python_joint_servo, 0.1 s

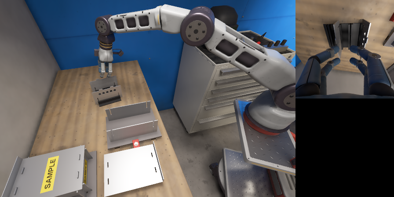R joints 3 60 41 7 65 -135, 1094 -21 157, 23 10 -97, -63 78 -7, 25, tips 19 -21 146, 18 21 146, -18 21 147, -18 -21 147. Torso joints 432. Base. Camera 676 532 606, 20 -67 -71, -96 -29 0
arm.servo_j([0.059, 1.055, 0.719, 0.122, 1.140, -2.356])
arm.gripper.move(0.025)
arm.move_thumb(0.019, -0.021, 0.146)
arm.move_index(0.018, 0.021, 0.146)
arm.move_middle(-0.018, 0.021, 0.147)
arm.move_ring(-0.018, -0.021, 0.147)
torso.move(0.432)
base.move(0.000, 0.000, 0.000)

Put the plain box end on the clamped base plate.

arm.servo_j([0.077, 1.182, 0.499, 0.116, 1.231, -2.368])
